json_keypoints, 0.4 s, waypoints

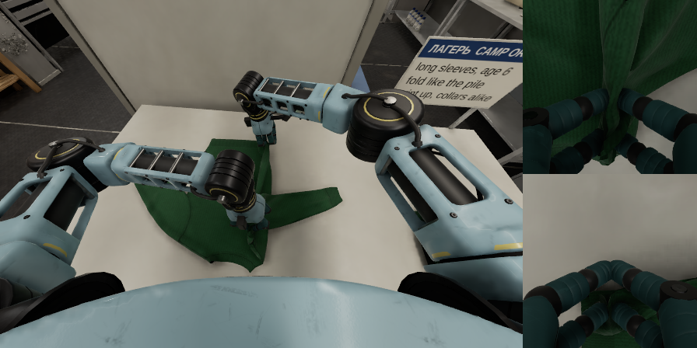R 571 -28 56, 13 -26 -96, -98 8 -16, 0, tips 19 -4 131, 19 5 132, -19 8 129, -19 -8 129. L 268 23 69, -1 -12 -99, -10 -99 12, 0, tips 18 10 129, 19 -6 127, -19 -8 128, -19 8 128. Base. Head 0 57. Camera 124 1 527, 54 0 -84, 0 -100 0
{"right": {"points": [555.9, 3.1, 170.4, 581.2, -29.3, 57.2, 561.6, -27.6, 54.1], "thumb": [18.6, -3.8, 130.9], "index": [18.6, 5.4, 131.9], "middle": [-18.6, 8.0, 129.2], "ring": [-18.6, -7.9, 129.4]}, "left": {"points": [269.2, 37.7, 188.1, 266.9, 13.2, 70.2, 268.9, 33.0, 67.7], "thumb": [18.4, 10.3, 128.6], "index": [18.6, -5.7, 127.1], "middle": [-18.6, -8.0, 128.1], "ring": [-18.6, 7.9, 127.8]}, "base": [0.0, 0.0, 0.000], "head": [0.000, 1.000]}

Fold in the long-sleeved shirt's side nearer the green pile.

{"right": {"points": [552.9, 21.4, 157.4, 581.5, -18.4, 47.4, 561.9, -17.0, 43.6], "thumb": [18.6, 20.4, 114.7], "index": [18.6, -31.6, 103.9], "middle": [-18.6, -23.2, 107.9], "ring": [-18.6, 23.1, 108.4]}, "left": {"points": [271.3, 56.9, 168.9, 268.4, 28.7, 51.9, 270.4, 48.3, 48.8], "thumb": [18.4, -8.4, 119.1], "index": [18.6, 19.5, 110.7], "middle": [-18.6, 18.9, 110.7], "ring": [-18.6, -19.0, 110.5]}, "base": [0.0, -0.2, 0.000], "head": [-0.004, 1.000]}
